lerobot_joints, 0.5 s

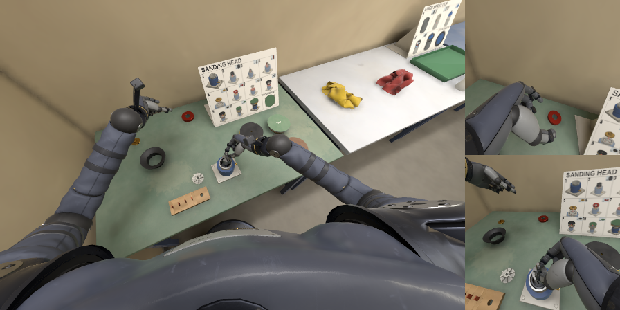R joints 13 38 -40 121 39 -52 55, 421 -34 145, -15 63 -76, 98 18 -4, 0, tips 14 36 124, 16 56 126, 6 45 63, -10 42 56, -22 42 51. L joints 25 34 -28 110 10 -66 100, 629 202 241, 53 -53 -66, -71 -71 0, 40, tips 15 -9 124, 15 -84 125, 6 -43 74, -10 -40 66, -21 -39 60. Torso joints 856. Base. Camera 116 -9 690, 48 -7 -87, -14 -99 0
{"right_j1.pos": 12.8, "right_j2.pos": 37.6, "right_j3.pos": -40.4, "right_j4.pos": 121.4, "right_j5.pos": 38.9, "right_j6.pos": -51.9, "right_j7.pos": 54.9, "right_grip.pos": 0, "right_thumb_x.pos": 14.5, "right_thumb_y.pos": 36.1, "right_thumb_z.pos": 124.2, "right_index_x.pos": 16.2, "right_index_y.pos": 55.8, "right_index_z.pos": 125.8, "right_middle_x.pos": 6.2, "right_middle_y.pos": 45.3, "right_middle_z.pos": 63.1, "right_ring_x.pos": -10.4, "right_ring_y.pos": 42.3, "right_ring_z.pos": 55.9, "right_little_x.pos": -21.8, "right_little_y.pos": 41.6, "right_little_z.pos": 51.2, "left_j1.pos": 25.3, "left_j2.pos": 34.3, "left_j3.pos": -28.1, "left_j4.pos": 110.3, "left_j5.pos": 10.4, "left_j6.pos": -65.5, "left_j7.pos": 100.0, "left_grip.pos": 41, "left_thumb_x.pos": 15.3, "left_thumb_y.pos": -8.9, "left_thumb_z.pos": 124.1, "left_index_x.pos": 15.0, "left_index_y.pos": -83.9, "left_index_z.pos": 125.4, "left_middle_x.pos": 6.1, "left_middle_y.pos": -43.4, "left_middle_z.pos": 74.2, "left_ring_x.pos": -9.7, "left_ring_y.pos": -40.5, "left_ring_z.pos": 65.7, "left_little_x.pos": -21.1, "left_little_y.pos": -38.9, "left_little_z.pos": 59.7, "t1.pos": 856.4, "forward.pos": 0.0, "left.pos": 0.0, "turn_left.pos": 0.0}

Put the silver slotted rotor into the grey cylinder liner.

{"right_j1.pos": 12.0, "right_j2.pos": 36.3, "right_j3.pos": -41.8, "right_j4.pos": 118.4, "right_j5.pos": 38.1, "right_j6.pos": -49.5, "right_j7.pos": 53.1, "right_grip.pos": 0, "right_thumb_x.pos": 17.5, "right_thumb_y.pos": 47.1, "right_thumb_z.pos": 121.2, "right_index_x.pos": 18.2, "right_index_y.pos": 43.7, "right_index_z.pos": 121.4, "right_middle_x.pos": 6.2, "right_middle_y.pos": 45.3, "right_middle_z.pos": 62.9, "right_ring_x.pos": -10.4, "right_ring_y.pos": 43.3, "right_ring_z.pos": 55.9, "right_little_x.pos": -21.4, "right_little_y.pos": 41.5, "right_little_z.pos": 51.2, "left_j1.pos": 25.3, "left_j2.pos": 34.4, "left_j3.pos": -28.1, "left_j4.pos": 110.3, "left_j5.pos": 10.4, "left_j6.pos": -65.5, "left_j7.pos": 100.1, "left_grip.pos": 41, "left_thumb_x.pos": 14.4, "left_thumb_y.pos": -8.8, "left_thumb_z.pos": 124.1, "left_index_x.pos": 15.0, "left_index_y.pos": -84.0, "left_index_z.pos": 125.4, "left_middle_x.pos": 6.2, "left_middle_y.pos": -43.4, "left_middle_z.pos": 74.3, "left_ring_x.pos": -9.8, "left_ring_y.pos": -40.5, "left_ring_z.pos": 65.7, "left_little_x.pos": -20.9, "left_little_y.pos": -38.9, "left_little_z.pos": 59.8, "t1.pos": 856.5, "forward.pos": 0.0, "left.pos": 0.0, "turn_left.pos": 0.0}
